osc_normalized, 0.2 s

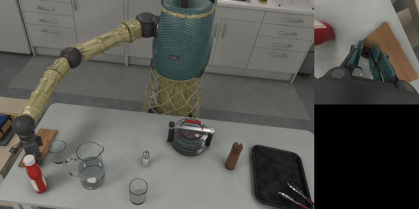R 969 -483 33, 0 -1 -100, -71 -70 0, 27. Base. Camera 1578 203 1071, -75 -15 -65, -26 96 7

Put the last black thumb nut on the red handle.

[0.001, -0.001, 0.032, 0.000, 0.000, 0.000, 1.00, 0.000, 0.000, 0.000]
